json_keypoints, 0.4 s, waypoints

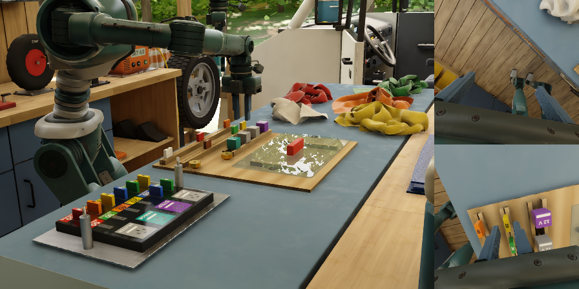R 482 -38 62, 0 0 -100, 89 -45 0, 25. L 411 325 234, 0 0 -100, 0 -100 0, 110. Base. Camera 468 -1590 435, -4 96 -29, 100 3 -3
{"right": {"points": [482.1, -38.7, 182.0, 462.5, -28.3, 61.9, 502.4, -48.5, 62.0]}, "left": {"points": [411.1, 325.5, 353.8, 411.1, 260.5, 233.8, 411.1, 390.5, 233.8]}, "base": [0.0, 0.0, 0.000]}

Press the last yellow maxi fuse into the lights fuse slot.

{"right": {"points": [484.3, -37.7, 160.1, 463.9, -27.2, 40.2, 503.7, -47.4, 40.0]}, "left": {"points": [411.2, 325.4, 353.8, 411.3, 260.4, 233.8, 411.2, 390.4, 233.8]}, "base": [-0.2, -0.1, 0.000]}
